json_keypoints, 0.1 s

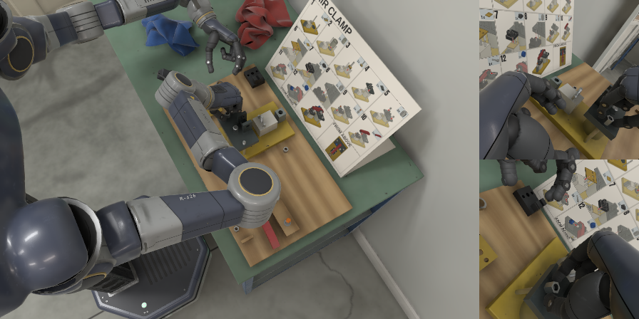R 466 55 119, 6 -21 -98, 96 27 0, 7, tips 15 31 124, 16 61 125, 7 45 63, -10 42 56, -22 41 51. L 517 173 139, -49 -74 -46, -83 56 0, 51, tips 15 -14 124, 23 -79 125, 7 -80 126, -10 -40 65, -21 -39 59. Base. Camera 267 -411 1049, 16 33 -93, 88 -48 -2
{"right": {"points": [459.1, 80.3, 236.4, 453.2, 51.4, 119.3, 479.5, 58.7, 119.4], "thumb": [14.8, 30.7, 124.2], "index": [15.7, 61.3, 125.1], "middle": [6.8, 44.8, 63.3], "ring": [-10.3, 41.8, 56.3], "little": [-21.9, 41.4, 51.0]}, "left": {"points": [576.4, 261.7, 194.0, 487.8, 193.0, 138.6, 546.4, 153.6, 138.7], "thumb": [14.5, -14.0, 124.1], "index": [23.3, -79.2, 125.5], "middle": [6.9, -79.9, 125.7], "ring": [-10.3, -40.4, 65.5], "little": [-21.5, -38.9, 59.4]}, "base": [0.0, 0.0, 0.000]}

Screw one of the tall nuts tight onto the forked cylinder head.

{"right": {"points": [448.8, 74.8, 235.9, 453.2, 45.2, 118.8, 476.3, 64.6, 118.6], "thumb": [15.0, 29.2, 123.9], "index": [14.7, 63.3, 125.1], "middle": [6.9, 43.8, 67.3], "ring": [-10.3, 40.8, 62.3], "little": [-20.9, 39.4, 56.0]}, "left": {"points": [576.5, 262.2, 194.1, 488.0, 193.5, 138.6, 546.3, 154.2, 138.7], "thumb": [14.5, -14.3, 124.1], "ring": [-10.4, -40.4, 65.6], "little": [-21.1, -38.9, 59.4]}, "base": [0.1, 0.0, 0.000]}
